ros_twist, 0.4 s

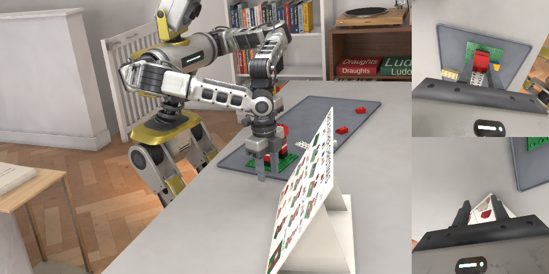R 543 -232 82, 0 0 -100, 14 99 0, 46. L 445 -81 126, 0 0 -100, -100 -3 0, 30. Base. Camera 1234 -1235 717, -62 69 -38, 77 62 -13

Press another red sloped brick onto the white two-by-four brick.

right_twist: {linear: {x: 0.000, y: 0.000, z: 0.000}, angular: {x: 0.00, y: 0.00, z: 0.00}}
right_gripper: {position: 0.046}
left_twist: {linear: {x: 0.001, y: 0.001, z: -0.022}, angular: {x: 0.00, y: 0.00, z: 0.00}}
left_gripper: {position: 0.000}
cmd_vel: {linear: {x: 0.000, y: 0.000}, angular: {z: 0.000}}
